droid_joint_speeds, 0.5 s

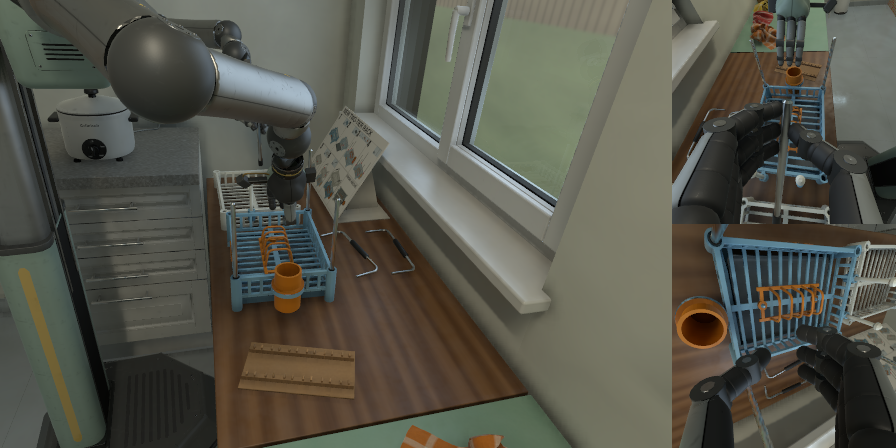R joints 64 71 -88 120 -50 -3 44, 421 -216 236, 10 46 -88, 1 88 47, 25, tips 0 -23 145, 23 21 146, 0 20 146, -23 21 146. L joints 32 59 -46 126 -49 5 133, 416 52 349, 9 -83 -55, -99 0 -16, 5, tips 0 12 145, 23 -10 146, 0 -10 146, -23 -10 147. Torso joints 922. Base. Camera 204 -1043 689, 33 81 -49, 94 -34 8

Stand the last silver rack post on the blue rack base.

[0.00, 0.01, 0.00, -0.01, 0.01, 0.01, -0.01, 0.79, 0.000, 0.000, 0.000, 0.000, 0.000, 0.000, 0.000, 0.000, 0.000, 0.000, 0.000, 0.000, 0.01, -0.01, 0.00, 0.00, -0.01, -0.01, 0.01, 1.00, 0.000, 0.000, 0.000, 0.000, 0.000, 0.000, 0.000, 0.000, 0.000, 0.000, 0.000, 0.000, 0.000, 0.000, 0.001, 0.001]
